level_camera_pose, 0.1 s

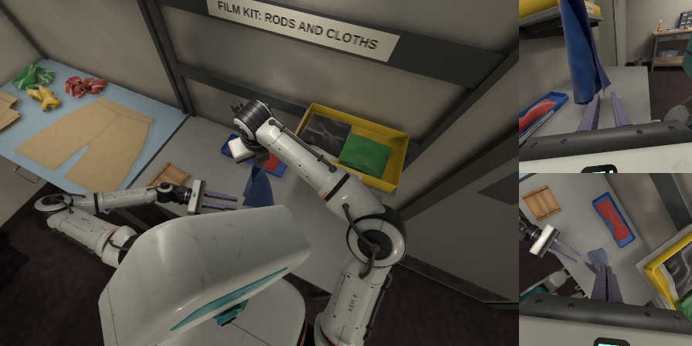R -6 602 379, 4 97 23, 92 -12 36, 2. L -106 849 345, 95 29 -6, -6 -1 -100, 26. Base. Camera 973, -1 87 49, 100 1 0
R499650345504597523592488536002 L473712336595529494494499400026 B500500500

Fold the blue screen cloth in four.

R499650345504597523592488536000 L478714335595529495495499400026
